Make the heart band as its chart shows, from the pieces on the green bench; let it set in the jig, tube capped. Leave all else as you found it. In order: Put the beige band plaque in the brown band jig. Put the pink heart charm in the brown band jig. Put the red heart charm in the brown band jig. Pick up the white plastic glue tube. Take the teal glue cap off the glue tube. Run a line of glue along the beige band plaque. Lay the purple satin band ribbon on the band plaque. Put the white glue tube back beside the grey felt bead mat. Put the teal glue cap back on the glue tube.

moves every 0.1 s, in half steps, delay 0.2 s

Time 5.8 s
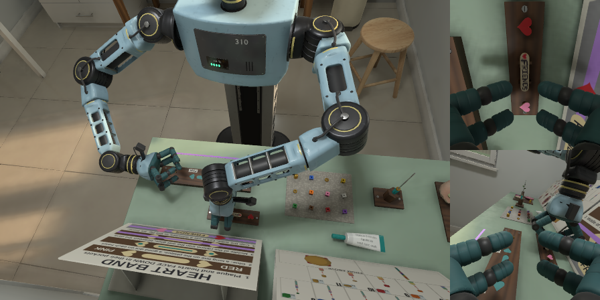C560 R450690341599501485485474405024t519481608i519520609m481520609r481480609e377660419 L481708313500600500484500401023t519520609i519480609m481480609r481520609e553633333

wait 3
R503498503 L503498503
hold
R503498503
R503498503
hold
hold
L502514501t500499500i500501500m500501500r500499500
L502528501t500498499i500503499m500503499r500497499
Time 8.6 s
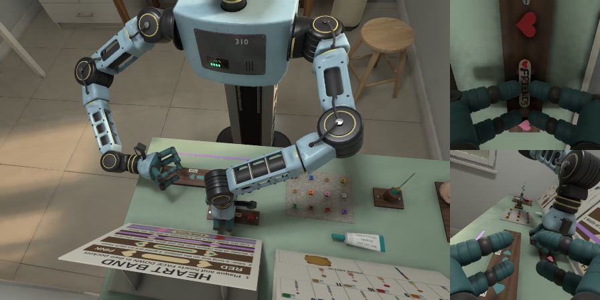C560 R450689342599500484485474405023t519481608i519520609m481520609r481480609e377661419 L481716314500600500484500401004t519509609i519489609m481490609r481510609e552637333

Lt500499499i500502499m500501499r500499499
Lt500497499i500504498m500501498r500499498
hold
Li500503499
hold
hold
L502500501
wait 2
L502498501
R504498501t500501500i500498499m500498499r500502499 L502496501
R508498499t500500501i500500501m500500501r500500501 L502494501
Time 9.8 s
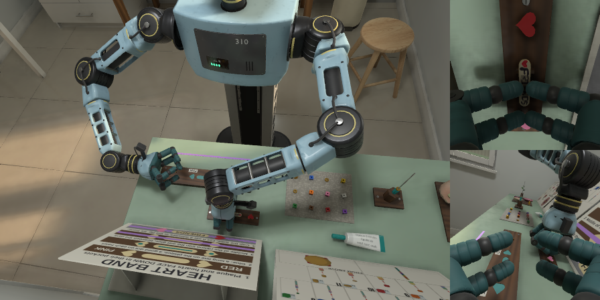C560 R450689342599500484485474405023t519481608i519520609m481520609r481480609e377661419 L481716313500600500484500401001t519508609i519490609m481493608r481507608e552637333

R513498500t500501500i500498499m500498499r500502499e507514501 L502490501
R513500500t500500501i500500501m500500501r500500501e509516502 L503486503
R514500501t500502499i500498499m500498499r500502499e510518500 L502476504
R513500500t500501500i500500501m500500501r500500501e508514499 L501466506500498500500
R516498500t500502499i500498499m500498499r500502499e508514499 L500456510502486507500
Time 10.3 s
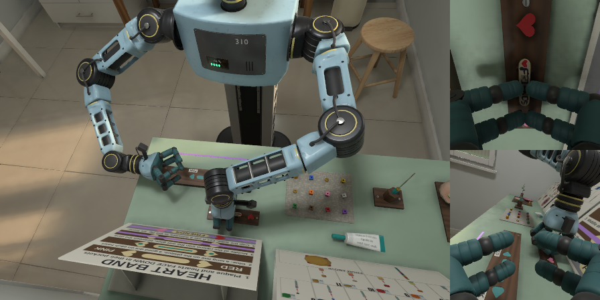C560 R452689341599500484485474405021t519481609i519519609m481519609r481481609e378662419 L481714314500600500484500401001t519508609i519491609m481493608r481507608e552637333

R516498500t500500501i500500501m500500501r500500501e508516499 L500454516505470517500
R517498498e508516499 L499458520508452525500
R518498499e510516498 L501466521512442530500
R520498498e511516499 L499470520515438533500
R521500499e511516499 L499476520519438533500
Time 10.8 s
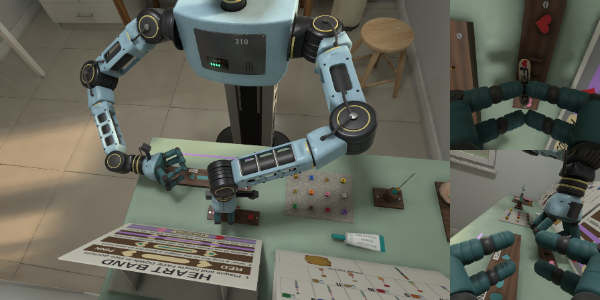C560 R454689341599500484485474405019t519482609i519518609m481518609r481482609e380665420 L480706316491600501502502400001t519508609i519491609m481493608r481507608e557634333

R521500499e512518497 L499478520522438533500
R521500499e512518497 L500482523525438533500
R522498498e512518497 L499482520528438533500
R525498497e514518496 L499486520531440532500
R525498497e514518496 L499486520535442530500
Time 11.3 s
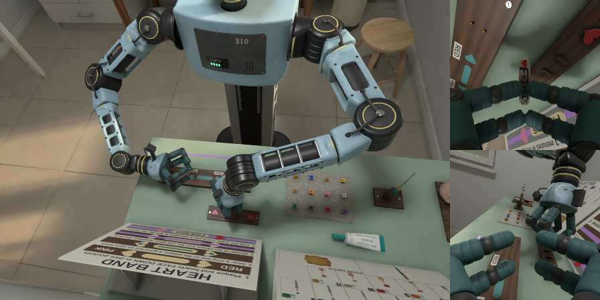C560 R458689340599500484485474405020t519482610i519518609m481518609r481482609e382668420 L479702320467594505542520411001t519508609i519491609m481493608r481507608e570635335

R525498497e514518496 L498488522537444530500
R524500499e514518496 L499488520540444530500
R524500499e514518496 L499490520542446531500
R525500497e514518496 L499490520543448529500
R524500499e515518497 L499492520546450529500
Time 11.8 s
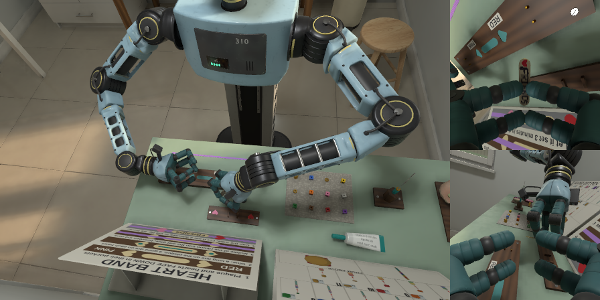C560 R463689339599500484485474405020t519482610i519518609m481518609r481482609e384671419 L478699324445583509565549442001t519508609i519491609m481493608r481507608e580639339

R522498498e515518497 L499492520549452529500
R521498499e515516497 L498492519552454528500
R518500499 L499494520554456528500i500503498
R518498499 L498494519556460527500
R516500500 L498494519557462528500
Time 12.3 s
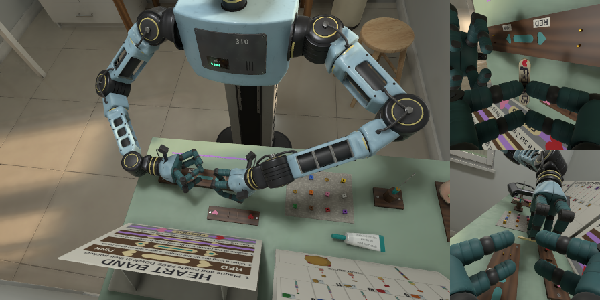C560 R467689339599500484485474405020t519482610i519518609m481518609r481482609e387675418 L478697328427567512566574486001t519508609i519491609m481493608r481507608e588644344

R516500500 L497494520558464526500
R514500498 L498496519560466528500
R514498498 L498496519563470527500
R513498500 L499496517564474526500
R513498500 L497496516566476527500
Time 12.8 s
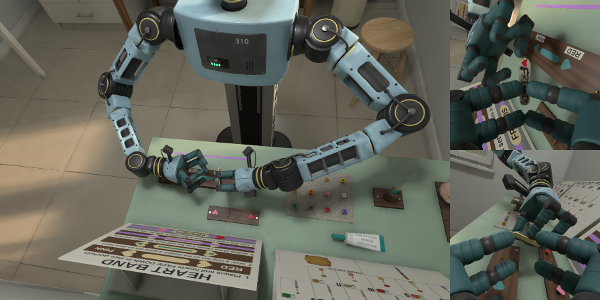C560 R471690338599500484485474405020t519482610i519518609m481518609r481482609e389676417 L477695331413547514549580534001t519508609i519491609m481493608r481507608e593649349

R512498502 L496496517566478527500
R510500500 L497498516567482525500
R510500500 L497498516567484525500
R510500500 L497500513568488527500
R510498500 L498500512568490527500
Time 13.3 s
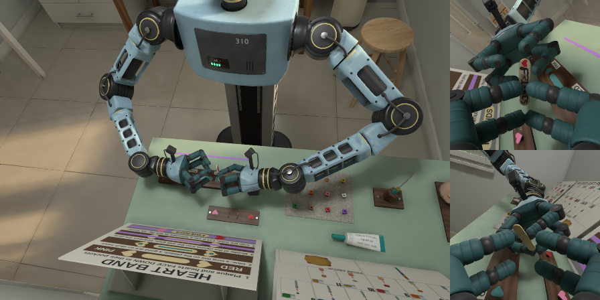C560 R473689338599500484485474405020t519482610i519518609m481518609r481482609e389677417 L476694334404524516528561574001t519508609i519491609m481493608r481507608e595658355

R507498501 L498500509567494525500
R507498501 L499500507547496518500
L499500504527498511500
R504498501
hold
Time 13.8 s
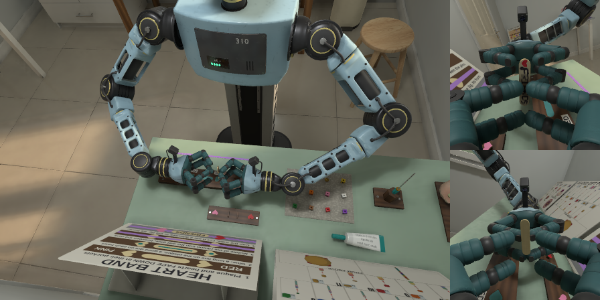C560 R475689338599500484485474405020t519482610i519518609m481518609r481482609e390677416 L475694336401502516516528595001t519508609i519491609m481493608r481507608e594667360

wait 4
R500500503
L497498503
R499500502
hold
hold
hold
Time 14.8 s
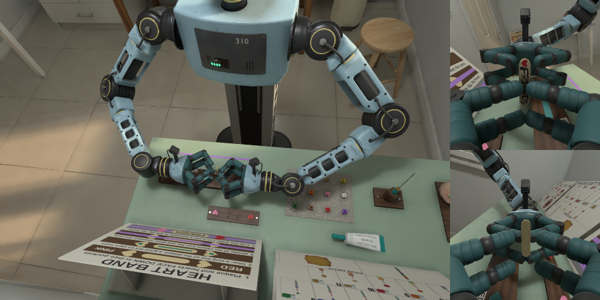C560 R475689338599500484485474405020t519482610i519518609m481518609r481482609e390678416 L475694336401500516515526595001t519508609i519491609m481493608r481507608e593668361

R509498502500502497500
R517498501501504496500
R524498499
R522498498500504497500
R520498498
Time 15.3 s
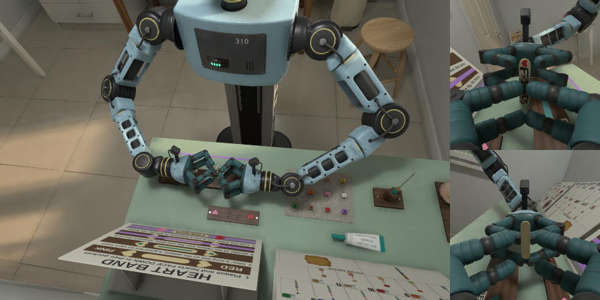C560 R476689337599499483483475405020t519482610i519518609m481518609r481482609e391678416 L475694336401500516515526595001t519508609i519491609m481493608r481507608e593668361

R516498500
hold
hold
hold
Rt500506500i500495500m500495500r500505500
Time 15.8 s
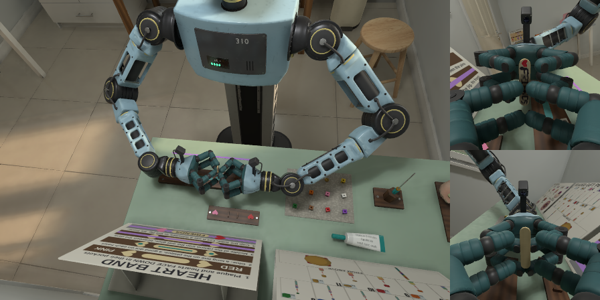C560 R480689337598498482482475405020t519482610i519518609m481518609r481482609e392680415 L475694336401500516515526595001t519508609i519491609m481493608r481507608e593668361

hold
Rt500506500i500495500m500495500r500505500
Rt500506500i500495500m500495500r500505500
Rt500506500i500495500m500495500r500505500
Rt500502500i500495500m500495500r500505500
Rt500499500i500495500m500500499r500505500 L500500503
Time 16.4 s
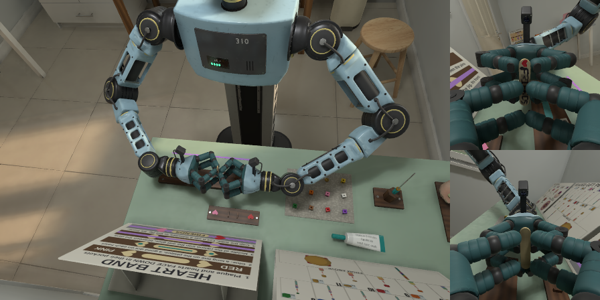C560 R480689337598498482482475405006t519490610i519512609m481512609r481488609e393680415 L475694336401500516515526595001t519508609i519491609m481493608r481507608e593668361

Rt500498499i500500499r500505499
Rt500504498i500498498m500498498r500502498
Rt500504498m500496498
Ri500497498
Rm500497499
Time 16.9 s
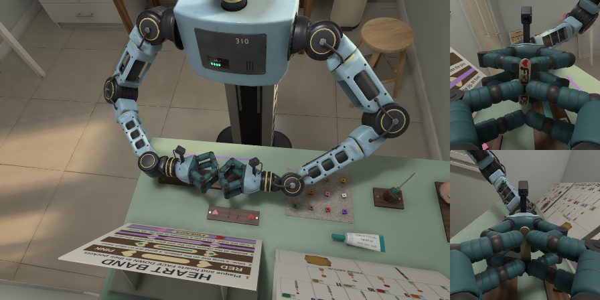C560 R479689337598498482482475405002t519491609i519509609m481510609r481492610e392680415 L475694336401500516515526595001t519508609i519490609m481493608r481507608e593668361

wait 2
Lt500499500i500502499
Lt500500499i500500501m500499500r500499500
Lt500502500i500498500m500498500r500502500
Lt500505500i500495500m500496500r500505500
Lt500511500i500489499m500489500r500511500
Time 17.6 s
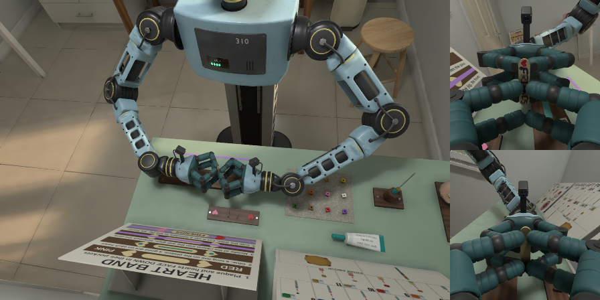C560 R479689337598498482482475405002t519492610i519510610m481509609r481492609e392680415 L475694336401500516515526595002t519508608i519490609m481493608r481507608e593668361

Li500490500r500510501
Li500495500m500492501
Lt500502500
R495500503 L508498499494500498500r500502500
R483500505 L521498496485500496500t500500501
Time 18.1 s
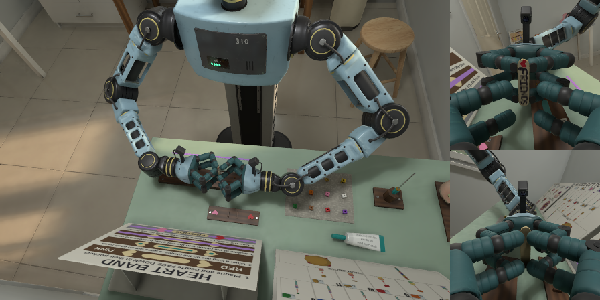C560 R480689337598498482482475405001t519492610i519510610m481509609r481492609e393680415 L475694336401500516515526595022t519519608i519480609m481482609r481518609e593669361

R473502509504500508500 L530500491468502492500
R466504511508500522500 L532502489446504487500
R464504512512500536500 L526502487428506484500
R467504512513500544500 L518502487418510481500
R470506512515502548500 L513502487415514478500
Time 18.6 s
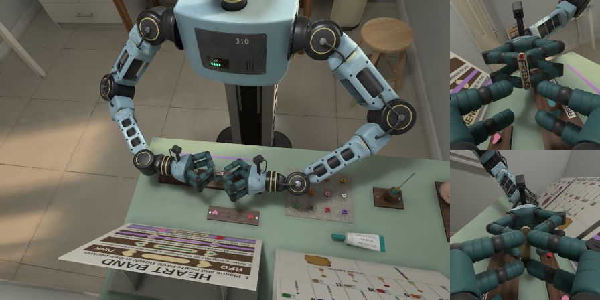C560 R475690338598505482483476404001t519492610i519510610m481509609r481492609e390678416 L479694335402508516518543588023t519519609i519480609m481481609r481519609e596665361

R476506511516502551500e457426481 L507500488415518478500
R480508509517502552500 L504502485418522478500
R482508509517502552500 L501502486418526478500
R485510509516504554500 L498502486418528478500
R487510510516504554500 L496502486421532477500
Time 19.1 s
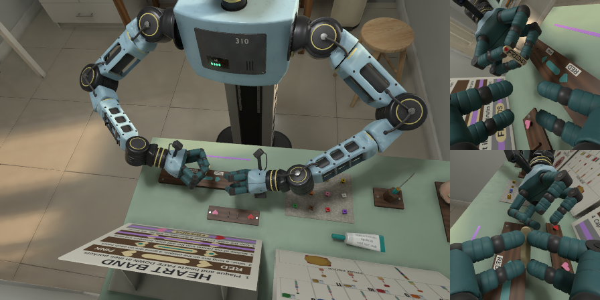C560 R470692340591539483490482402001t519492609i519510610m481509609r481492609e381664414 L481696332406531516535581548022t519519609i519480609m481481609r481519609e598658358

R487510510514504552500 L494504488422536476500
R488510508514506552500 L492504488425540476500
R489512507514506552500 L492504488426544477500
R492514507514506552500 L490504487428546475500
R492516507514508552500 L490504487430550475500
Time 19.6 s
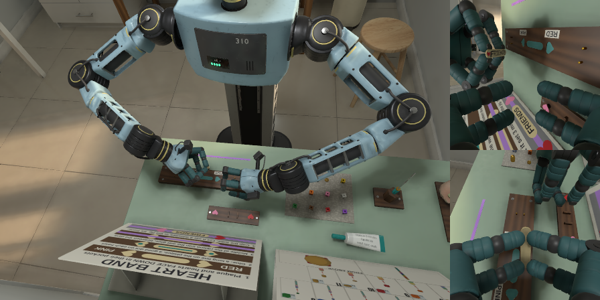C560 R467696342570570487492490401001t519492609i519510610m481509609r481492609e379655408 L480697329416553514552585490022t519519609i519480609m481481609r481519609e596652352

R492518507513508554500 L488504486432552476500
R494520508513508554500 L487504487435556476500
R495522506513508554500e541480430 L486506489438558476500
R497526507511508553500e548478428 L486506489442560474500
R497530507511508553500e553484430 L485506490444562473500
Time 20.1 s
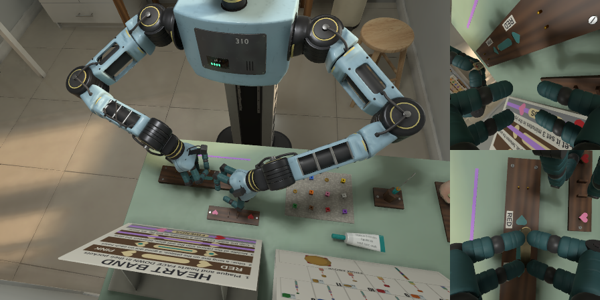C560 R465700343540591493490497401001t519493609i519510610m481509609r481492609e383651397 L479699326431572512549558435022t519519609i519480609m481481609r481519609e589648346

R497536507510506552500 L483506489447566473500
R498542506509506546500 L483506489450568473500
R498544506507504536500 L483506489453570472500
R501538506i500496497m500497497r500501499 L483508489456572472500
R499528504 L482508491460574470500
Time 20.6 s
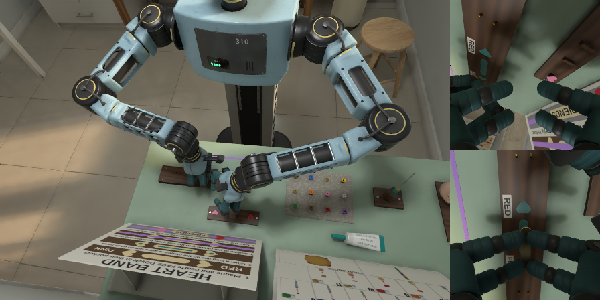C560 R464708344507600499485500401001t519493609i519510610m481509609r481492609e393649384 L476701324450586509519521404022t519519609i519480609m481481609r481519609e578645339

R500516503 L482508491463576470500
L481508492468578469500
L483510492471578469500
L483512492474578469500
L483512492478580470500
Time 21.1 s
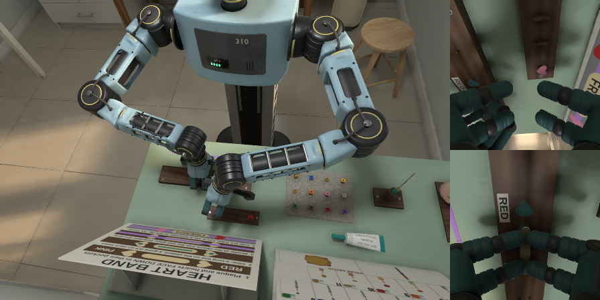C560 R463712344500600500485500401001t519492610i519509609m481509608r481491609e396650381 L473703321472596505468496405022t519519609i519480609m481481609r481519609e564641334

L483516492484578469500
L484520495488574470500
L488518496492558475500
L493512499494536485500
hold
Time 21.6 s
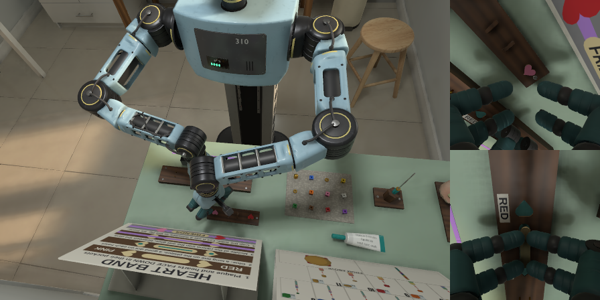C560 R463712344500600500485500401001t519492610i519509609m481509608r481491609e397650381 L470707319495600502423498436022t519519609i519480609m481481609r481519609e548639333

hold
hold
L500498500
hold
hold
R500504503 L502514501t500499500i500501500m500501500r500499500
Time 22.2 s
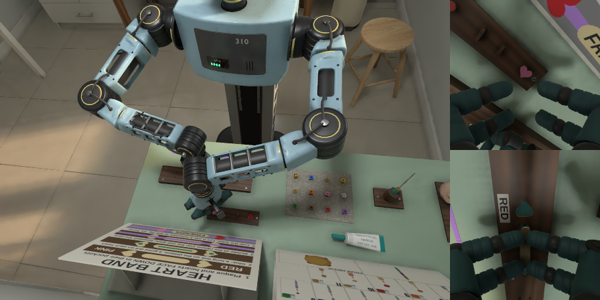C560 R463712344500600500485500401001t519492610i519509609m481509608r481491609e396650381 L469708319500600500416500445022t519519609i519480609m481481609r481519609e543639334

R500506503 L502530501
R500510503 L502538501
R500510503 L500536503
R500510503 L502528504
R500508503 L500520503
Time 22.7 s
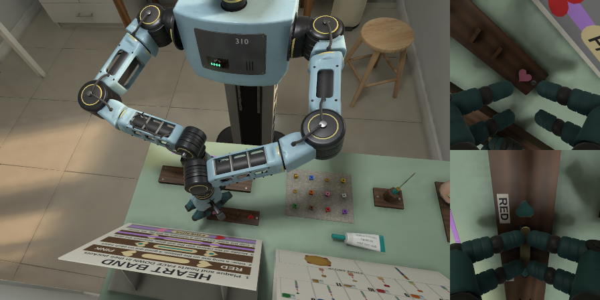C560 R463713344500600500485500401001t519492610i519509609m481509608r481491609e396651381 L469711319500600500416500445021t519519609i519481609m481481609r481519609e542640334

hold
Rt500504497m500498499 L502506501
hold
hold
L502498501
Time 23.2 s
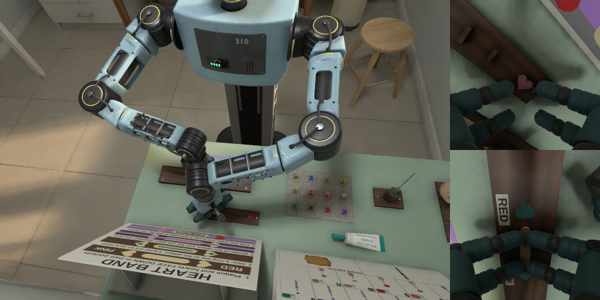C560 R463715345500600500485500401001t519492610i519510609m481509608r481491609e396651381 L469715319500600500416500445021t519518609i519481609m481482609r481518609e542642334

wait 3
L502498501
hold
hold
L502500501
R502500501t500503498i500497498m500498499r500501500 Lt500495500i500505500m500505500r500495500
Rt500501500i500499500m500499500
Rt500499500i500501500m500501500r500499500 Lt500495500i500505500m500505500r500495500
Rt500496500i500504500m500503500r500496500 Lt500495500i500505500m500505500r500495500
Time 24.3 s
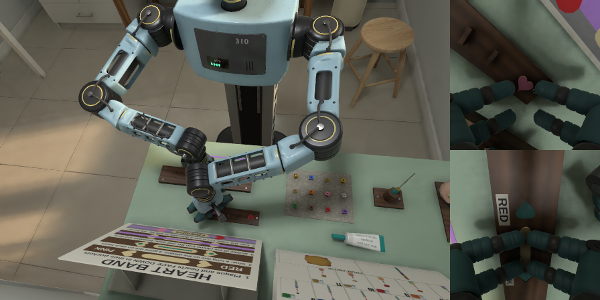C560 R463715345500600500485500401002t519492609i519510609m481509609r481491609e396651381 L469716319500600500416500445016t519516609i519484609m481484609r481516609e542642334

Rt500494500i500506500m500506500r500494500 Lt500495500i500505500m500505500r500495500
Rt500491500i500508500r500493500 Lt500495500i500505500m500505500r500495500
Rt500492500i500507500m500504500r500494500 L502500501t500501500i500499500m500505500r500495500
Rt500494500i500506500r500497500 Lt500501499m500505500r500495500
Lt500498499i500502499m500500499r500500499
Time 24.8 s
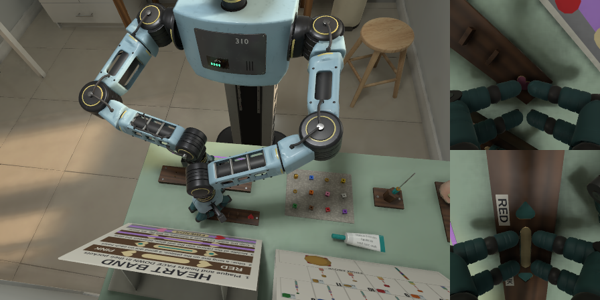C560 R463715345500600500485500401015t519485609i519516609m481514609r481486609e397651381 L469715319500600500416500445005t519510610i519489610m481491609r481509609e542642334

Ri500502500 Lt500497498i500504498m500501498r500499498
Rt500502499i500497499m500498499r500502499 Lt500497499
Ri500496499 Lr500499499
Rr500502499
Rt500501500
Rt500499501i500501501m500502501r500499501
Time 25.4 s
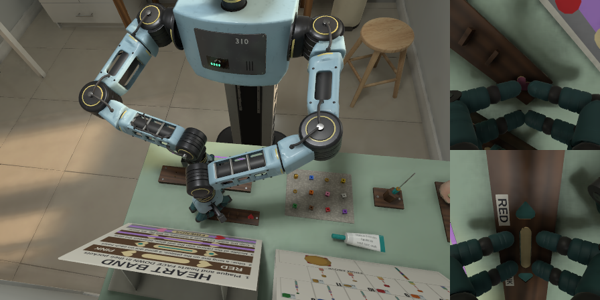C560 R463715345500600500485500401019t519482608i519518608m481515608r481485608e397651381 L469716319500600500416500445005t519510609i519488609m481493608r481507608e542642334

Rt500501500i500499500m500499500r500501500
Rt500501501i500500501m500502501r500498501
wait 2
R502494501 Li500503499
R500488500t500498500i500501500m500502500r500498500 Lm500500501
R500480500 L502498501t500498499r500500501
R500472500t500499500i500501500
R500466500498500490500 L502496501i500502499r500501500
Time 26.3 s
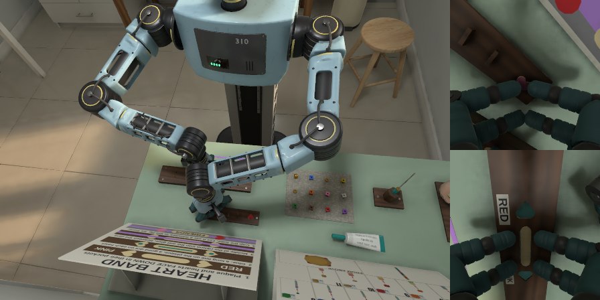C560 R463714345500600500485500401018t519483609i519517609m481517609r481483609e397651381 L469715319500600500416500445005t519510609i519488609m481493608r481507608e542642334

R500462500497500482500 L500494503
R498464499495500471500 L500490503
R498466499494502462500 L500486503m500500499
R498470496494502457500 L502474504
R498474496495504455500 L502462507500502503500
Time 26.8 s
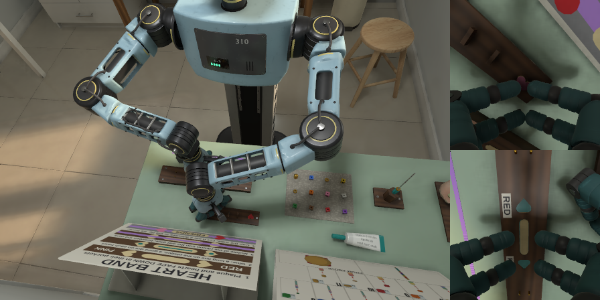C560 R463707344511599498485500401019t519482609i519517609m481517609r481482609e393649384 L469715319500600500416500445005t519510609i519488610m481493609r481508608e542642334

R498478496495502455500 L506448515502508514500
R498480496492502455500 L510442523503514528500
R501482496492502455500e466506555 L515442530505520542500
R501484496492504455500 L516448531504524552500
R502486494495504455500 L518456532503526557500
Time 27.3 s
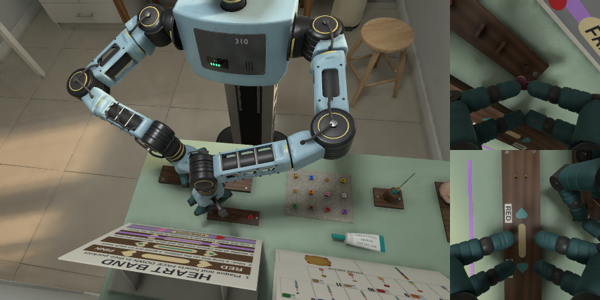C560 R463702343540591494483501401019t519482609i519517609m481517609r481482609e384651395 L470706321491600501414493449005t519510609i519488610m481493608r481508608e548639333

R501486496495502455500 L517464534502526558500
R503488497495502455500 L517468534499524558500
R504488495493502454500 L515472533498524560500
R504490495493502454500 L515474533495524560500
R504492495495502455500 L515478533495522560500
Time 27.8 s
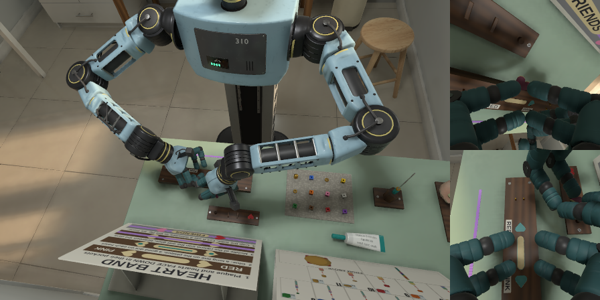C560 R465699342566574490482503402019t519482609i519517609m481517609r481482609e379653405 L472698327455589507416460464005t519510609i519488610m481493608r481508608e570642336

R507492495495502455500 L515480533492520561500
R508492493495502455500 L513482531491520562500
R509492495495502455500 L513484531490518561500
R509494495495502455500 L512486530487516561500
R512494494495502455500 L512488527487512561500
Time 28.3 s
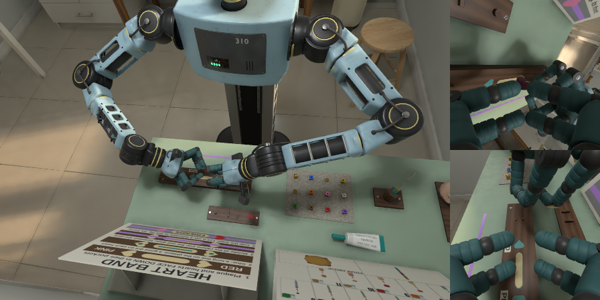C560 R466696340586550487482505402019t519482609i519517609m481517609r481482609e379659412 L474693334425564513435428478005t519510609i519488610m481493608r481508608e588648345

R515496494495502455500 L510490526486510563500
R518496494495502455500 L510492523484508562500
R522496495495502455500 L510494523483506563500
R525498494495502458500e538552500 L508496519483504563500
R528498494497502462500e539546496 L507498516484502562500
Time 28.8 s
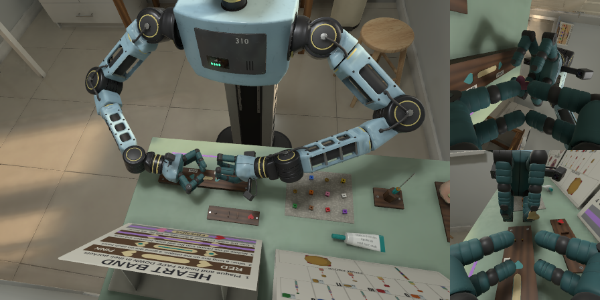C560 R469695339597521485483507402019t519482609i519517609m481517609r481482609e383668415 L475690340406530516468406491005t519510609i519488610m481493608r481508608e597659357

R528498494498502473500e532534492 L507500508488500547500
R524498496498500486500 L505500504493498528500
R517500498
hold
hold
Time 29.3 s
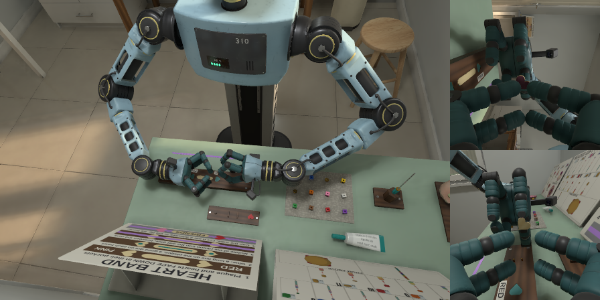C560 R474694337599501484484509402019t519482609i519517609m481517609r481482609e390676415 L476688342401501516499400500005t519509609i519488610m481493608r481508608e596674370

hold
R500498503
hold
hold
hold
L499502502
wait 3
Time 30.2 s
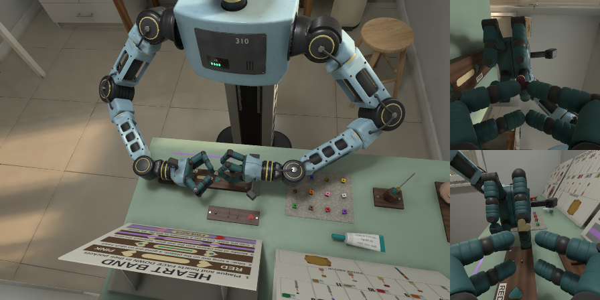C560 R475694337599500484484509402019t519482609i519517609m481517609r481482609e390677414 L476689342401500516500400500005t519509609i519488610m481493608r481508608e596675371

hold
R510500500499500502500
R518500499497498503500
R524500499
R524502499
R518500499499500502500
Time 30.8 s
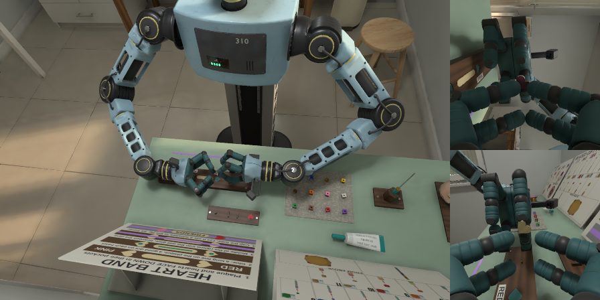C560 R476694337599501485485508402019t519482609i519517609m481517609r481482609e391677414 L476689342401500516500400500005t519509609i519488610m481493608r481508608e596675371

R514500498
hold
R504500501
hold
Rt500505500i500495500m500495500r500505500
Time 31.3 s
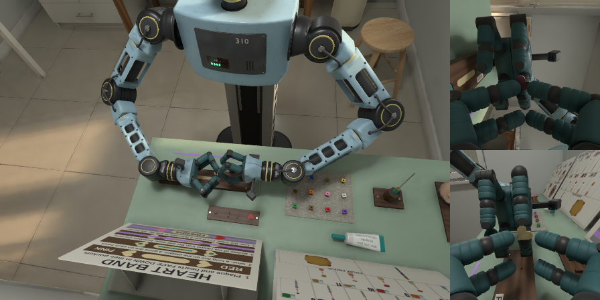C560 R479694337599502485485507401019t519482609i519517609m481517609r481482609e392678412 L476689342401500516500400500005t519509609i519488610m481493608r481508608e596675371

hold
Rt500505500i500495500m500495500r500505500
Rt500505500i500495500m500495500r500505500
Rt500500499i500501500m500495500r500505500
Rt500499500i500501500m500495500r500505500
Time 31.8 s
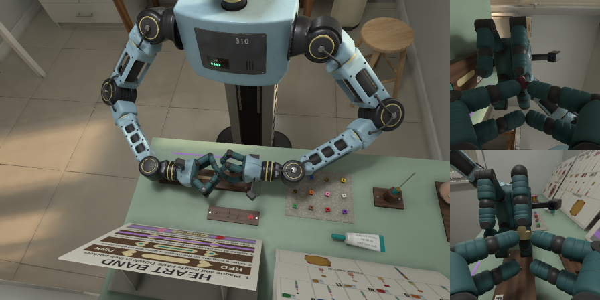C560 R480694336599502485485507401009t519488609i519513609m481512609r481487609e392678412 L476689342401500516500400500005t519509609i519488610m481493608r481508608e596675371

Rm500495500r500505500 L500498503
Rm500495500r500505500
Rt500501499i500498499m500499499r500501499
Rt500502499i500497498
Ri500497499m500499498r500501498
hold
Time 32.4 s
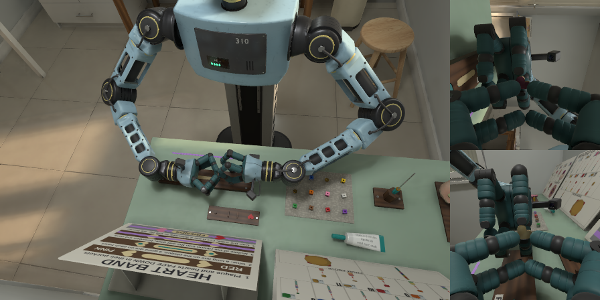C560 R480694336599502485485507401008t519488609i519512609m481507609r481493609e392678412 L476689342401500516500400500005t519509609i519488610m481493608r481508608e596675371

Ri500498499
R499498502t500501500
R497498503
hold
hold
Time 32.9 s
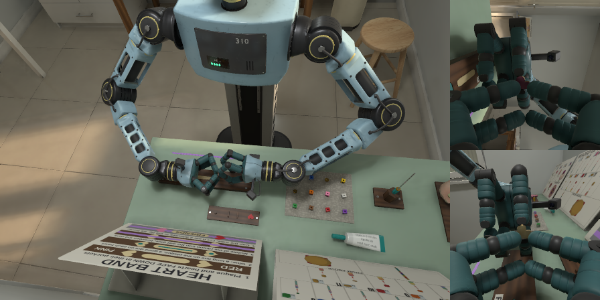C560 R479694336599502485485507401006t519489608i519511609m481507608r481493608e392678412 L476689342401500516500400500005t519510609i519488610m481493608r481508608e596675371

hold
Ri500498499 Lt500499500
Lt500499500i500501500
Ri500499500m500499500r500501500 Lt500501500i500499500m500499500r500501500
Lt500503500i500496500m500496500r500504500
